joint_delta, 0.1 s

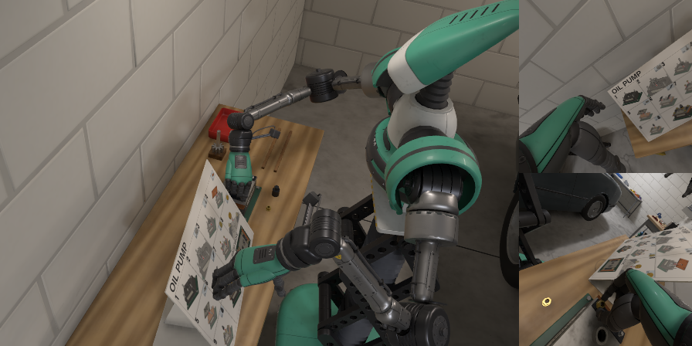R joints 53 35 -66 91 90 -68 -56, 426 -33 87, -1 0 -100, -17 99 0, 5, tips 15 32 124, 16 60 124, 7 43 66, -10 42 59, -21 41 53. L joints 2 57 41 118 66 -101 4, 373 466 342, 0 0 -100, -100 0 0, 96, tips 15 12 123, 21 -106 124, 4 -106 125, -13 -107 122, -28 -104 102. Torso joints 370. Base. Camera 390 1023 1132, 0 -74 -67, -99 -9 11

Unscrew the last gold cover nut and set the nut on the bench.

R460563500619337618819498t500502500i500500500m500500500r500500500l500500500 L500500501500500500500500 B500500500
